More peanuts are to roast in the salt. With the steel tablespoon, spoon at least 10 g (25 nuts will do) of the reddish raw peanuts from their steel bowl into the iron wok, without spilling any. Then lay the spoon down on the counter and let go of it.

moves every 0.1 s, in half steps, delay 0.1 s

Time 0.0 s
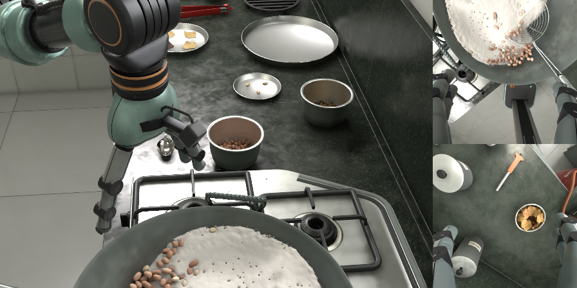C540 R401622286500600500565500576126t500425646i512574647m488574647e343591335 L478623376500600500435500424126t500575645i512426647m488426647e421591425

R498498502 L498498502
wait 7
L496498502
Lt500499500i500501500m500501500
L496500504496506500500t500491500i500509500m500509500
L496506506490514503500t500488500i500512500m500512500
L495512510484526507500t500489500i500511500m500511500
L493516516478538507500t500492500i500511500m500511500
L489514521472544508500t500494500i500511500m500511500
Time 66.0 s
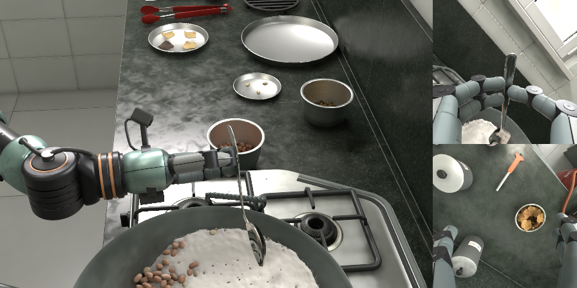C540 R401622286500600500565500576126t500425646i512574647m488574647e343591335 L504622395597500525518429432003t500512629i512492630m488492630e390622436

L492462591496456508500
L492468593497458510500
L494474595499460514500
L494484595499462516500
L498496592499464518500
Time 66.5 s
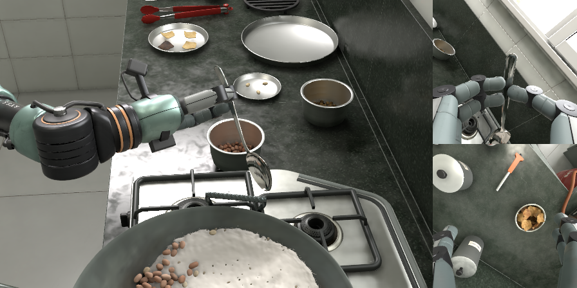C540 R401623285500600500565500576126t500425646i512574647m488574647e343591334 L502615417583508555545431443003t500512629i512492630m488492630e395621438

L500504592501466520500
L504510594501468524500
L506518592502472526500
L508522594502474526500
L508526594502476526500
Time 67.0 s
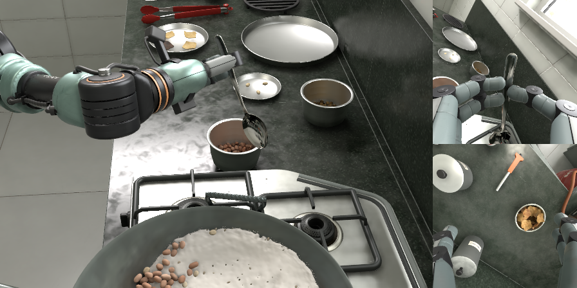C540 R401622286500600500565500576126t500425646i512574647m488574647e343591334 L502618440561521576571442459003t500512629i512492630m488492630e405619446

L510526592502478526500
L510530592502482526500t500496498i500503499m500504498
L512536593500484528500
L510542594498484528500
L510544596496486526500
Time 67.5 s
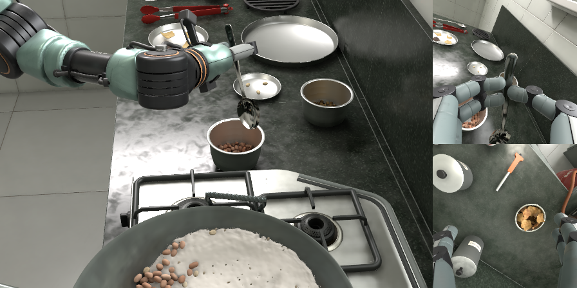C540 R401622286500600500565500576126t500425646i512574647m488574647e343591335 L505627464540532586588462473002t500512630i512493630m488493630e415616459

L508550596494488526500
L504556592491490525500
L499560588489492525500
L497556576489492521500
L494546561491494515500
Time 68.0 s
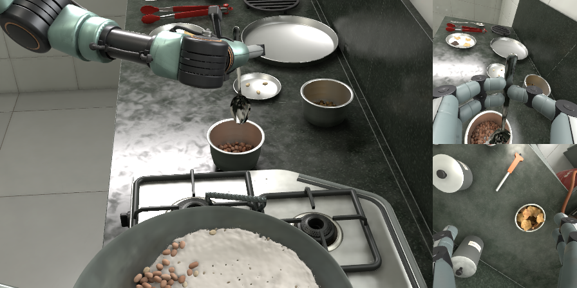C540 R401622286500600500565500576126t500425646i512574647m488574647e343591334 L507641488522544587597482484002t500512630i512493630m488493630e421612472

L493532543493496508500
L492522529494498506500
L495508514
L496502504
L496496500500500500500
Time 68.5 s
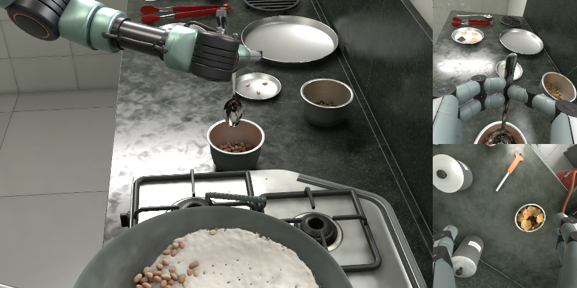C540 R401622286500600500565500576126t500425646i512574647m488574647e343591334 L506650499515550585599490488002t500512630i512493630m488493630e423611478

L496496500
L496498500
L496508500
L494520500504502498500
L492536500506502498500
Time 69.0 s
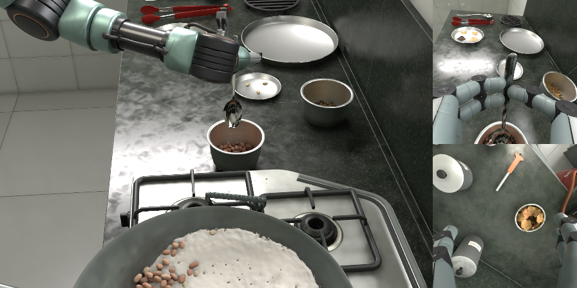C540 R401622286500600500565500576126t500425646i512574647m488574647e343591334 L506651499515550585599490488002t500512630i512493630m488493630e423611478

L488550499506502498500
L490548499506500498500
L492542496504500498500m500503499
L492532496
L492524496500498500500
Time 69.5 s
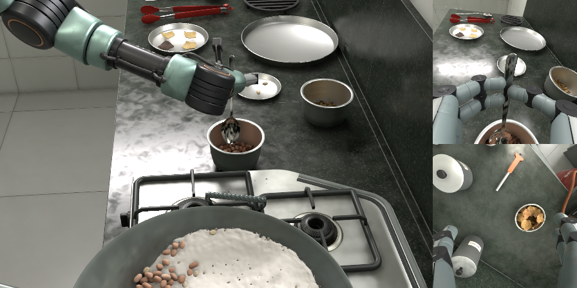C540 R401622286500600500565500576126t500425646i512574647m488574647e343591334 L504663499516546588599489487002t500512630i512493630m488493630e422612472

L492518498498496500500
L492518500494496498500
L492518504488496499500
L493518508482496499500
L493514510478496499500
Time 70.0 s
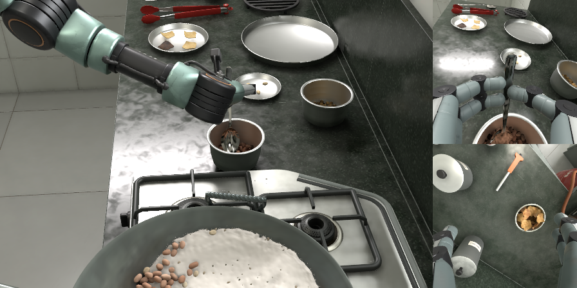C540 R401622286500600500565500576126t500425646i512574647m488574647e343591335 L503669499514550585599488491002t500512630i512493630m488493630e424610469

L493514508476496499500
L492512506476498501500
L494510502476498499500
L496512502476498499500
L496512500476498499500
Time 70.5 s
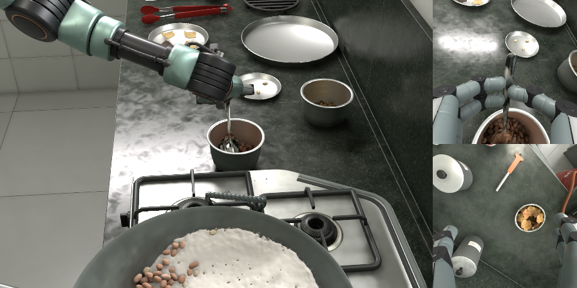C540 R401622286500600500565500576126t500425646i512574647m488574647e343591334 L502673500512567573599487496002t500512630i512493630m488493630e422611478

L496512500478498499500
L494514498480496499500
L496514498480496499500
L494514496478498499500
L494512498478496497500
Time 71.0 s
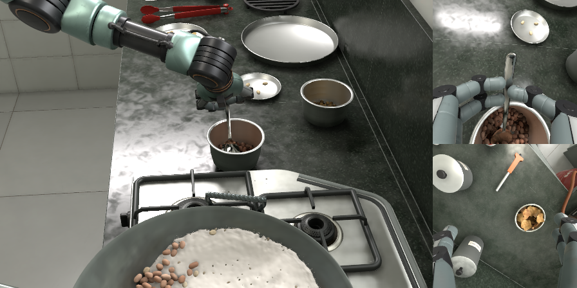C540 R401622286500600500565500576126t500425646i512574647m488574647e343591334 L502678499510580560599486501002t500512630i512493630m488493631e421611484

L494512500478496497500
L494508502478494497500
L496504504478494499500
L496500502478496497500
L498500504478496497500
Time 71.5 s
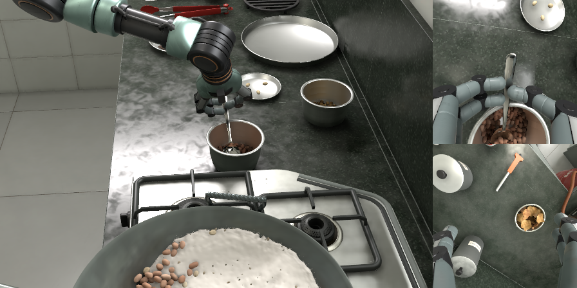C540 R401622286500600500565500576126t500425646i512574647m488574647e343591334 L502682499510590542598485509002t500512630i512493630m488493631e420609493

L498500504478496497500
L498500504478494497500
L498500506478494497500
L498502508476496497500
L499502510474496496500
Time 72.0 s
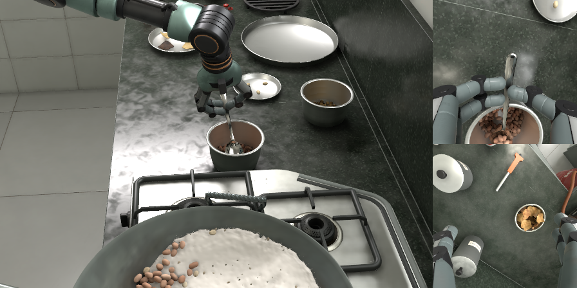C540 R401622286500600500565500576126t500425646i512574647m488574647e343591334 L502683500510596526598485516002t500512630i512493630m488493631e420607500

L497504512474494496500
L497502512474494496500
L495502514474494496500
L491504517474494494500
L489502519476494493500
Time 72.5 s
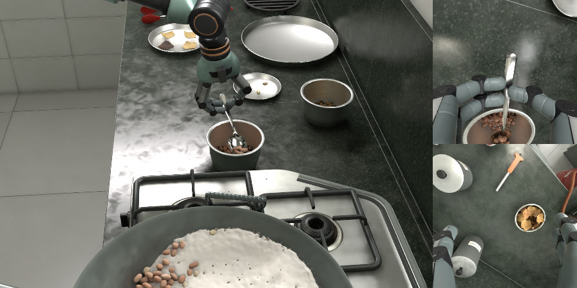C540 R401622286500600500565500576126t500425646i512574647m488574647e343591334 L502685503513599504596486524002t500512630i512493630m488493631e419602508

L489502519476494493500
L489500517476494495500
L487502513476494493500
L487500511476494493500
L484502503471490492500
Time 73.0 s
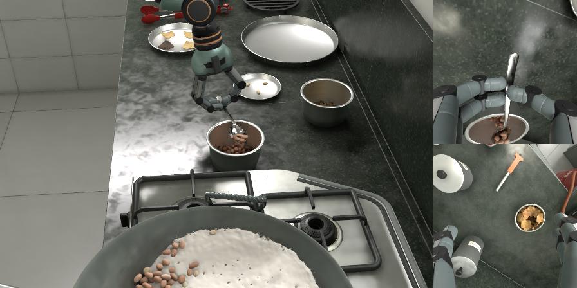C540 R401622286500600500565500576126t500425646i512574647m488574647e343591334 L500686506519597484594487532000t500509628i512494630m488495630e416598517

L484502497471486490500t500498499i500502499m500502499
L484504493475484491500t500499500i500502500
L488502495486490495500t500499500
Lt500499500m500502500
hold
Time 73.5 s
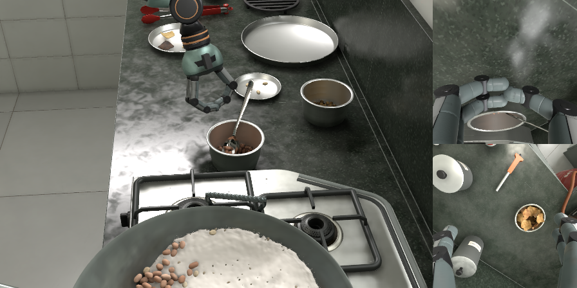C540 R401622286500600500565500576126t500425646i512574647m488574647e343591334 L497687505527591469589489543000t500507627i512496629m488496629e411596523

Lt500498500i500501500
hold
hold
Lt500500501
Lm500501500
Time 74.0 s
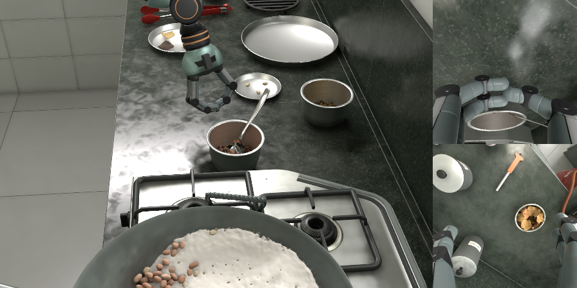C540 R401622286500600500565500576126t500425646i512574647m488574647e343591334 L497687505527591469590489543000t500507628i512496630m488497630e411596523

hold
hold
Li500501500
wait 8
L496478500500498500500m500500499
L498456498500498502500t500504500i500495500m500495500
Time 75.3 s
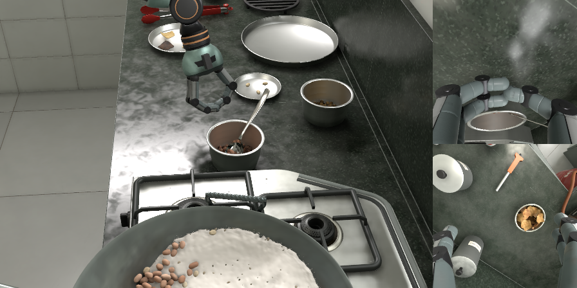C540 R401622286500600500565500576126t500425646i512574647m488574647e343591334 L497687505527591469590489543000t500507629i512497630m488497630e411596523

L500432496498496504500t500512502i500487501m500487501
L504416494498496506500t500516501i500483500m500483500
L513410489498496508500t500513501i500485500m500485500
L525412486498494508500i500491500
L539424484496494506500
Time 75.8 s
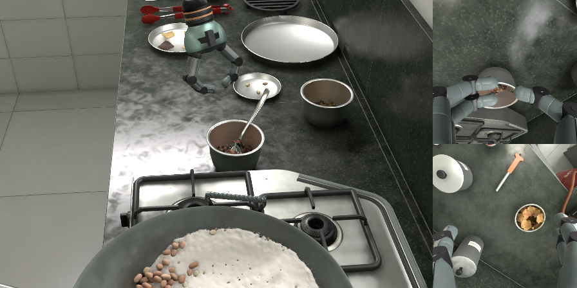C540 R401622286500600500565500576126t500425646i512574647m488574647e343591334 L499671504524592469588492546023t500522630i512481630m488482630e414581530

L553434485498496506500
L549452487498498504500t500500499
L539466490
L522480495500500500500
L506490498
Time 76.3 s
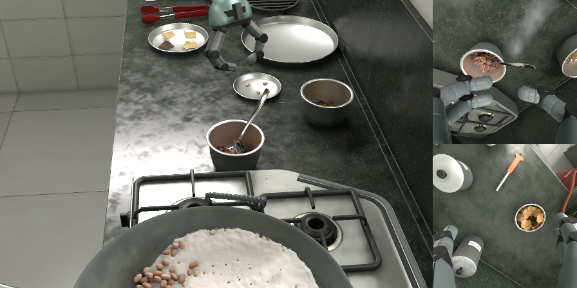C540 R401622286500600500565500576126t500425646i512574647m488574647e343591334 L511657501521592468587497549030t500524629i512477631m488477630e421584522

hold
hold
hold
hold
hold
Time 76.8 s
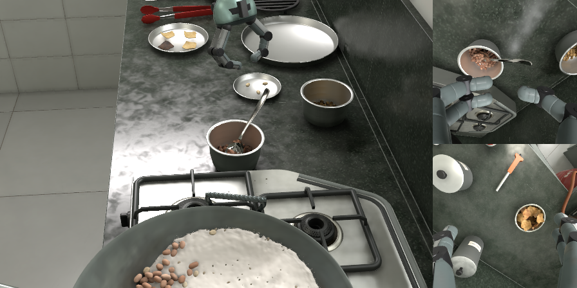C540 R401622286500600500565500576126t500425646i512574647m488574647e343591334 L513656500521593468587497549030t500524629i512477631m488477630e422585520

L496496498
hold
hold
hold
hold
hold
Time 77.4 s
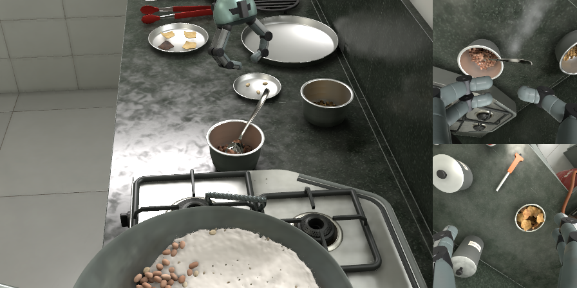C540 R401622286500600500565500576126t500425646i512574647m488574647e343591334 L513656500521593468587497549030t500524629i512477631m488477630e422585520

hold
L496498500
L496500502502500500500
L498502506506500498500
L499504512510502495500
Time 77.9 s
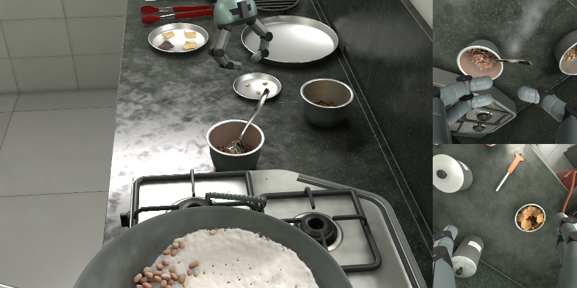C540 R401622286500600500565500576126t500425646i512574647m488574647e343591334 L513656500521593469587497549030t500524629i512477631m488477630e422585520

L501508516514502493500
L503510520519504489500
L507512522521506487500
L510512525525508484500
L512512527527510482500
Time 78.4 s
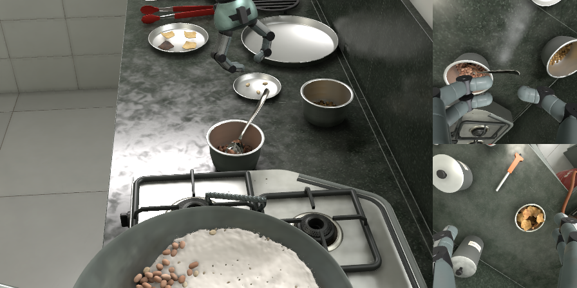C540 R401622286500600500565500576126t500425646i512574647m488574647e343591334 L515660506529594484588480543030t500524629i512477631m488477630e421586521

L514508527531512480500
L518504525533514478500
L519500521532518474500
L521498515534522472500
L522492507534526470500
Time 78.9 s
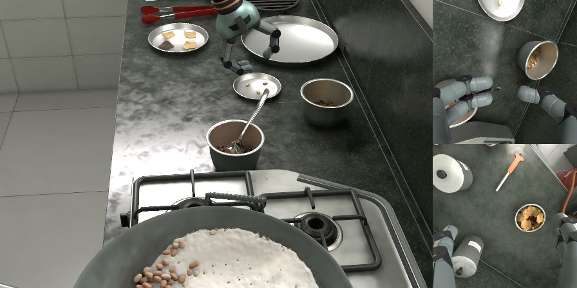C540 R401622286500600500565500576126t500425646i512574647m488574647e343591334 L521662512545589503587456524030t500524629i512477631m488477630e419587522

L522486497532528468500
L521482485532534468500
L516480473532538468500
L511478457530544466500
L505476444528548466500
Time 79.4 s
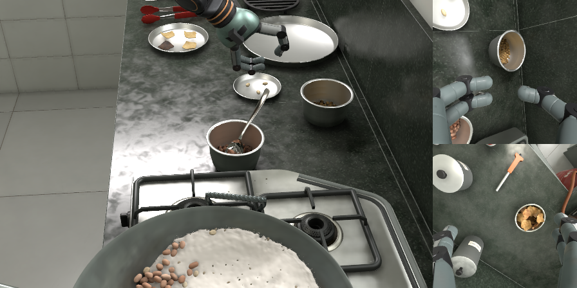C540 R401622286500600500565500576126t500425646i512574647m488574647e343591334 L528658508572569509569431479030t500524629i512477631m488477630e414589525

L496478430526552468500
L485482421524554470500
L472488410522560471500
L460496404518566473500
L453506415515566479500
